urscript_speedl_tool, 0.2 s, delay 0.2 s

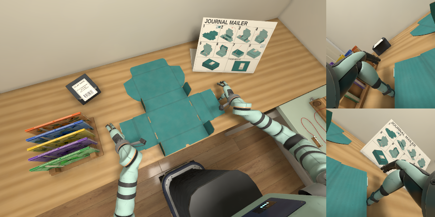R 395 735 411, -13 92 37, 0 -38 93, 81, tips 8 -9 103, 18 89 104, 3 90 105. L -166 734 158, -19 92 34, 70 37 -61, 81, tips 9 9 103, 18 -89 104, 3 -90 105. Base. Camera 774, 8 93 37, 100 -9 0

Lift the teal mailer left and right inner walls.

speedl(in_tool([0.073, 0.020, -0.113, 0.00, 0.01, 0.01]), a=5) # right
rq_move(0) # right
set_thumb([0.008, -0.001, 0.000]) # right
set_index([0.000, 0.000, 0.000]) # right
set_middle([0.000, 0.000, 0.000]) # right
speedl(in_tool([0.078, -0.020, -0.117, 0.00, 0.00, 0.00]), a=5) # left
rq_move(0) # left
set_thumb([0.005, 0.000, -0.004]) # left
set_index([0.000, 0.000, 0.000]) # left
set_middle([0.000, 0.000, 0.000]) # left
set_base([0.000, 0.000, 0.00])
